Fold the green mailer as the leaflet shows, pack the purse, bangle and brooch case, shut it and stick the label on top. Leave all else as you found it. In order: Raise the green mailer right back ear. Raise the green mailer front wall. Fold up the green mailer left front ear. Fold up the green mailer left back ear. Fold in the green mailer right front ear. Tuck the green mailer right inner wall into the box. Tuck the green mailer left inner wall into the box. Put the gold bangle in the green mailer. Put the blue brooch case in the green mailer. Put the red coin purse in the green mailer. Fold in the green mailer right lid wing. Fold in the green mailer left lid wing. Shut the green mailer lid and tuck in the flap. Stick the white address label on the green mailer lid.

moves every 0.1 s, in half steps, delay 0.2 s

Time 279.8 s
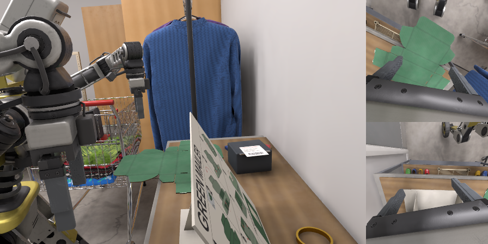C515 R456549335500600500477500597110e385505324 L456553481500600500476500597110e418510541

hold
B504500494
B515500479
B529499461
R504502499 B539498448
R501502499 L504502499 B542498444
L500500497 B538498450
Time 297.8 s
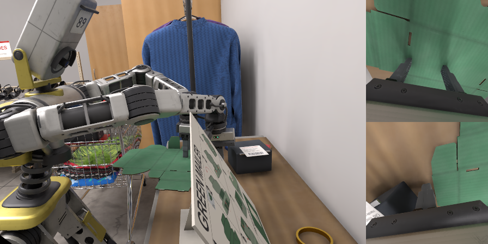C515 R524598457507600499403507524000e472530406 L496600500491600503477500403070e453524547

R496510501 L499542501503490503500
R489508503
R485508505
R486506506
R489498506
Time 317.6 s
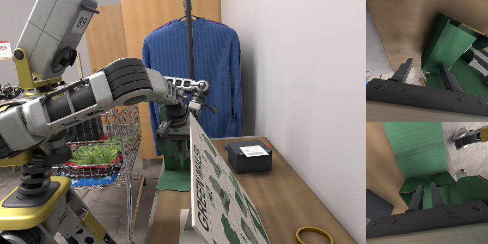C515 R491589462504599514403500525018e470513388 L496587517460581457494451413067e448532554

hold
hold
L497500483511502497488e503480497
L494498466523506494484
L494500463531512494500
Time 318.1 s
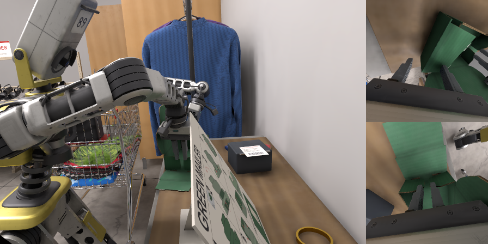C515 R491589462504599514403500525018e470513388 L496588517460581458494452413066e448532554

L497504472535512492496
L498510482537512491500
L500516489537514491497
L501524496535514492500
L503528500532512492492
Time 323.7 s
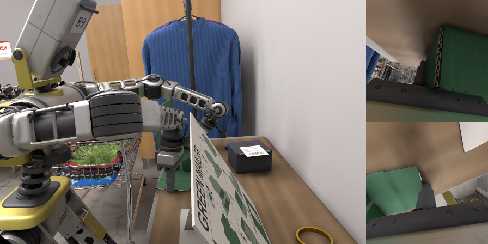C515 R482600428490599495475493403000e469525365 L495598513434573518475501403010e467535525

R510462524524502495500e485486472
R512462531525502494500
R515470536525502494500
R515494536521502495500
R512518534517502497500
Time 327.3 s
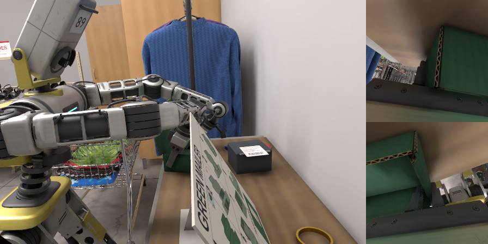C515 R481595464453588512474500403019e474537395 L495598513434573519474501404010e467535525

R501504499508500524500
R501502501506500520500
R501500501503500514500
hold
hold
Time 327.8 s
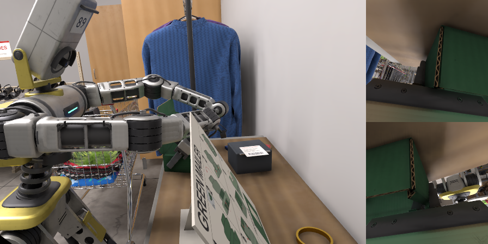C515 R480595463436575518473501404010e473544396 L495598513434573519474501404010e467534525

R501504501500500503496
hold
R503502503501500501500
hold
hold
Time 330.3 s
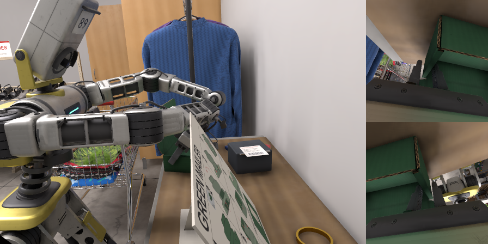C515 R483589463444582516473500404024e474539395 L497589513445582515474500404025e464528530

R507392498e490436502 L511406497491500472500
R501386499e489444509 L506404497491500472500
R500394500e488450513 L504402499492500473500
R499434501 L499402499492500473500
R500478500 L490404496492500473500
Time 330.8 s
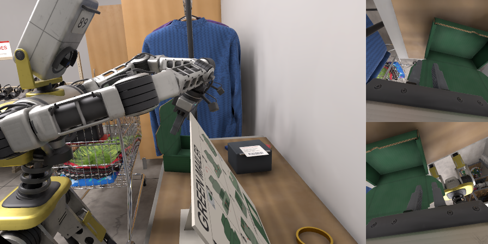C515 R487562461455588513473500404024e472521394 L501565511470595508473500404025e455513540

L473412493492500473500
L459422491492500473500e437468539
L453450494494500477500
L456478494495500485500
L474494495
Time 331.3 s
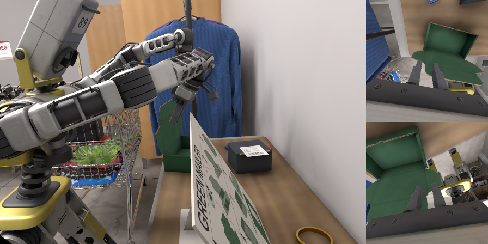C515 R487556461454588513474500404024e471517396 L495541510495600501473500404025e442502549

L493500499499500499500
R500502500
L500502500
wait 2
R499500499 L499500499
R496500499 L497498500
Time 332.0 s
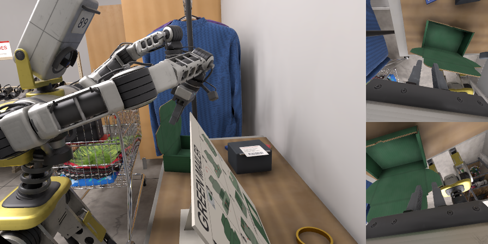C515 R487556461454588513474500404024e471517396 L490540509500600500473500404025e435502553

hold
hold
hold
R500496500 L500498500
R500486500e500484500 L500486500e500484500
R500470500e500466500 L501470499e500466500
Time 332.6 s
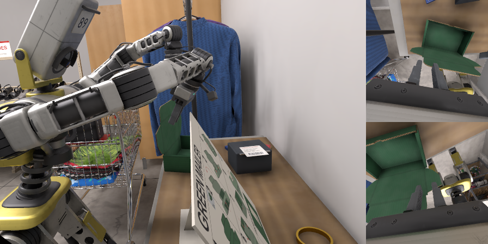C515 R486556461454588513474500404024e471517395 L490539509500600500473500404025e435502553

R500456500e500456500 L501456499e501456499
R500448500e499454501 L500448500e500454497
R500450500e499456501 L500450500e500456497
R500458500e500460500 L499458499e500460500
R500462500e500460500 L500462500e501460501
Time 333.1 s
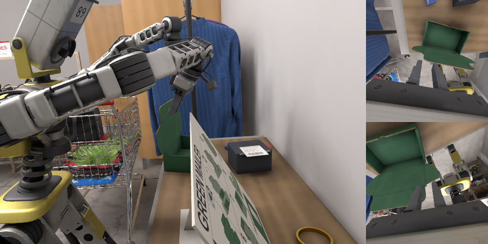C515 R486547461454588513474500404024e471508395 L490530509500600500473500404025e435493553

R500460500e500458500 L500460500e500458500
R500462500e500460500 L500462500e500460500
R500470500e501464499 L500470500e500464503
Re503478497 Le500478503
L500498500
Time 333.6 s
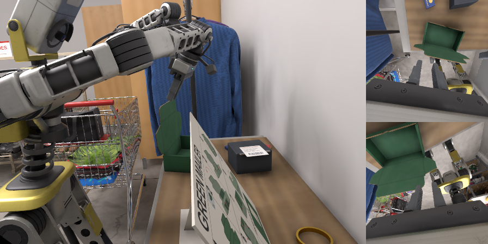C515 R486536461454588513474500404024e471497396 L490519509500600500473500404025e435482553

hold
hold
hold
hold
B500500496
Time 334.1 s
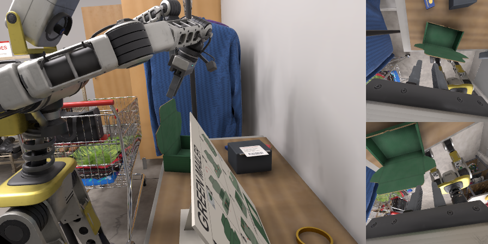C515 R486534461454588513474500404024e471495395 L490517509500600500473500404025e435479553

B500500489
B500500479
B500500470
L501500499 B500500461
R500500497 B500500454
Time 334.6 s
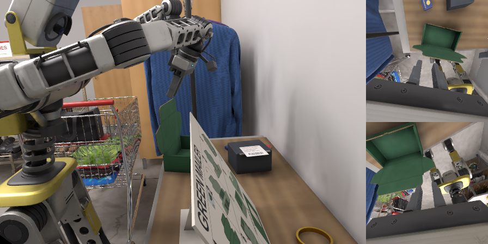C515 R487534458455588514471500404024e469495393 L492517506500600500470500405025e439479552

B500500446
B500500440
B500500433
L500500497 B500500428
B500500424
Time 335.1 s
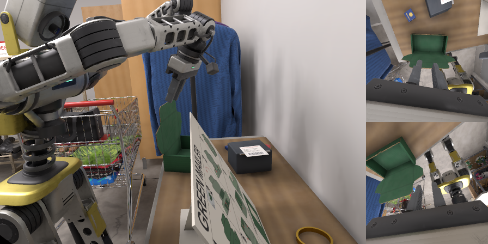C515 R488534439458588522454500411024e458495378 L501517486500600500454500411025e457479540

B500500421
B500500419
B500500418
B500500417
R499498499 B500500418
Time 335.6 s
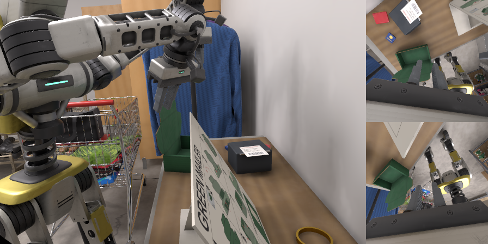C515 R482534411466588533431500428024e437495360 L508517451500600500430500428025e481479516

B500500420
R500500500 B500500423
B500500426
B500500431
B500500437
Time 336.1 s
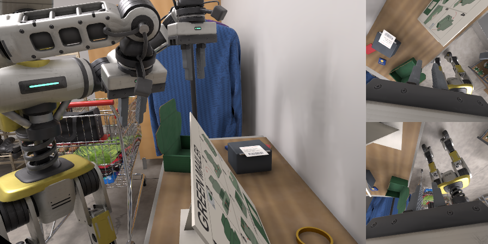C515 R467534383477588542412500452024e409494348 L504517414500600500412500452025e498479484

B500500443
L501500501 B500500450
R501500501 B500500458
L501500501 B500500467
B500500475
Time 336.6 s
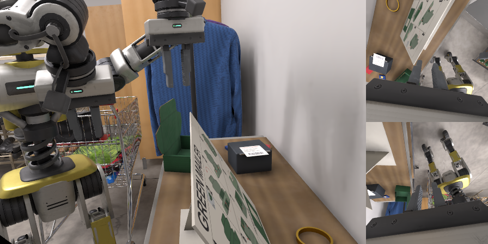C515 R451534366488588546404500473024e386495346 L494517388500600500404500473025e504479457

B500500484
R501498501 L500500503
hold
hold
hold
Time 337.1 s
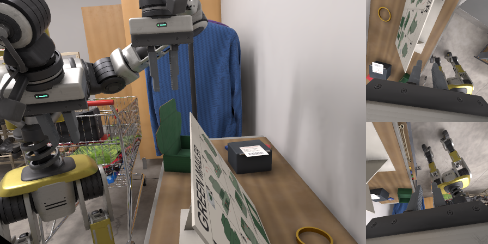C515 R445534361491588547402500481024e379495346 L489517379500600500402500481025e505479448

hold
L552496495496492496511
L604494490491486492522
L627496489489482492500
L626498488489482492512
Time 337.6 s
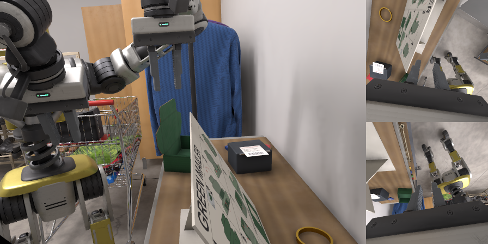C515 R445534362491588547402500481024e379494346 L493517379501600499402501479036e505480449

L624502486490482490500
L621510486490482490511e503508491
L614534488489482492500
L604560490487482490511
L586586491487482490500
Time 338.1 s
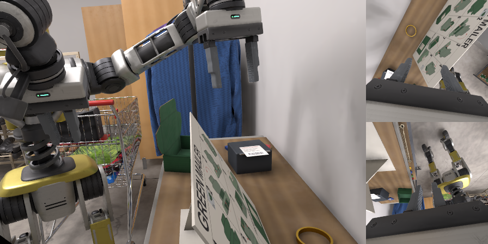C515 R445534362491588546402500481024e379494346 L526517375509599490407505463070e507484449

L565602490486482492512
L547614492487482493500
L535618495487482493506
L527618495484482493500e512540522
L524616495484484493500
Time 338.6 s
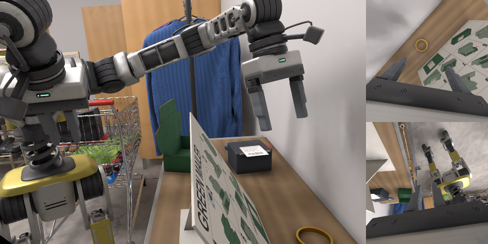C515 R445534362491588546402500481024e379494346 L547540373518597481415506448093e511494451

L525618497486484495500
L525614497486484495500
L521594495487486496500
L514566497491490497500
L507534498496496499500
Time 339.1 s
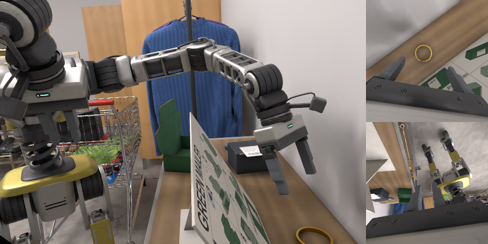C515 R445534362491588547402500481024e379494346 L554572372527592472425502434099e514505453

hold
hold
hold
hold
L514532491
L527566484
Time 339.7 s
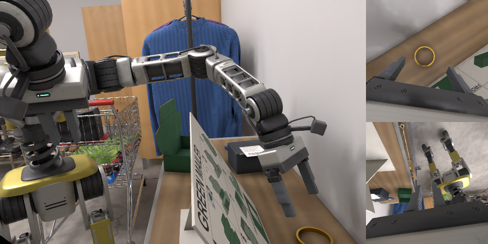C515 R445534362491588546402500481024e379494346 L556581372529591470427500431099e514509452

L525578485
L517568488
L508548491
L506532494
L504516496
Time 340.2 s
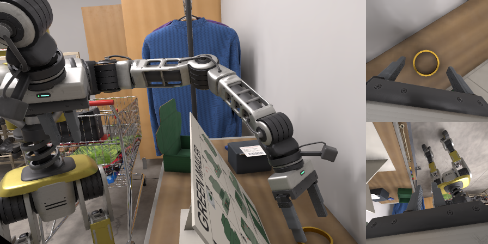C515 R445534362491588546402500481024e379494346 L561595369529591470427500431099e513517444

L501508499
hold
hold
L500500500500500500467
hold
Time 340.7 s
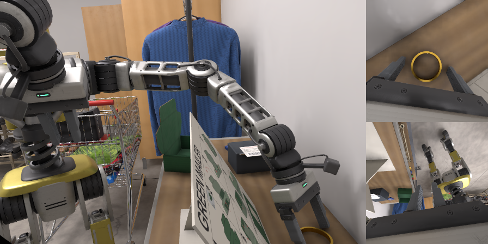C515 R445534362491588546402500481024e379494346 L561599368529591470427500431099e512519441

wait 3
L500500500500500500495
hold
hold
L496482504e503482508
L493460507e506468520
L490436513
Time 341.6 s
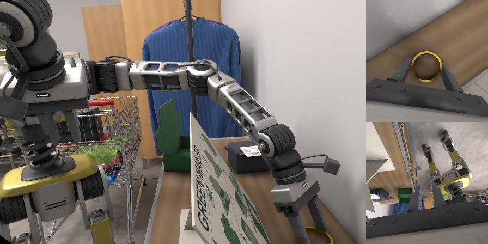C515 R445534362491588547402500481024e379495346 L561599368529591470427500431069e512520441

L486420514501500501500
L490404510506500506500
L494400506513500512500
L493398504516500515500
L489400506516500515500
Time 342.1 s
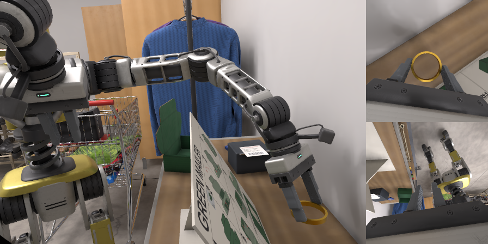C515 R445534362491588547402500481024e379495346 L559582370528592471427500431069e514510448

L478402509516500515500
L465406513516500515500
L445418519516500515500e490456502
L427432527516500515500
L413452533516500515500
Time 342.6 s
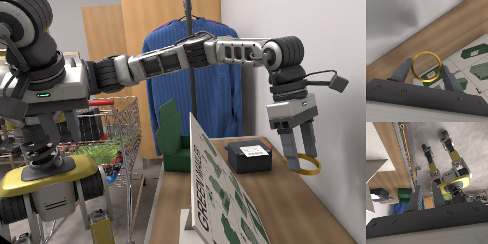C515 R445534362491588547402500481024e379495346 L554555373515598484427500431069e512500445

L409472534516500515500
L421488530513500512500
L441496521510500510500
L468500511
hold
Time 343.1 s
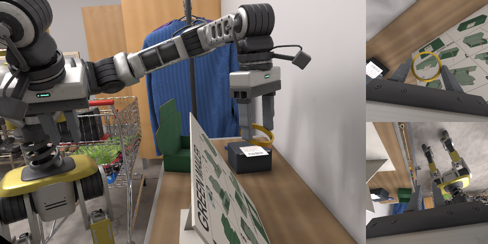C515 R445534362491588547402500481024e379495346 L533543381503600498427500431069e511493451

hold
L500500500
B500500501
B500500507
B500500519
R501500501 L501502501 B500500532
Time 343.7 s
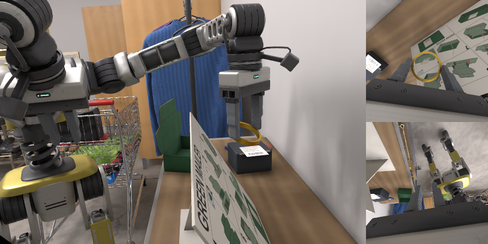C515 R445534362491588547402500481024e379495346 L529543382500600500427500431069e511493452

R503500503 L501502504 B500500545
L501500504 B500500556
B500500565
B500500571
B500500575
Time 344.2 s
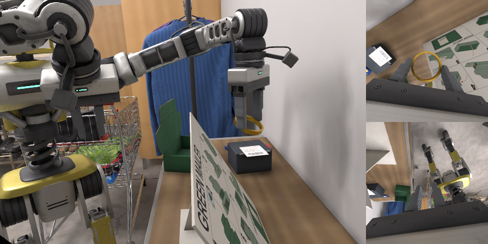C515 R456534370485588545405500468024e392495346 L536544402500600500437500422069e509493469

R501500501 L501500501 B500500577
B500500575
R499500501 L499500501 B500500571
B500500565
B500500557
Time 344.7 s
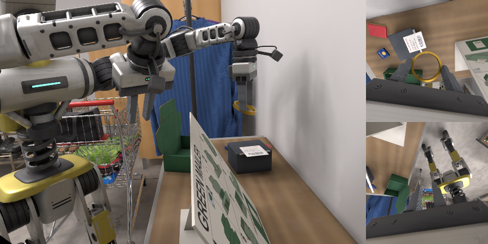C515 R474534393473588539418500443024e419495352 L542543445500600500461500408069e498493502

L500500497 B500500547
B500500535
R500500497 B500500521
L500500497
R499500496 L501500496
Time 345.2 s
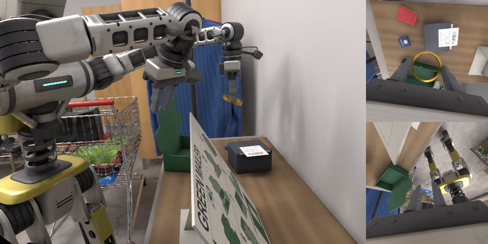C515 R482534411466588533430500428024e437495361 L539544476500600500480500402069e484493523

R500500497
hold
hold
hold
hold
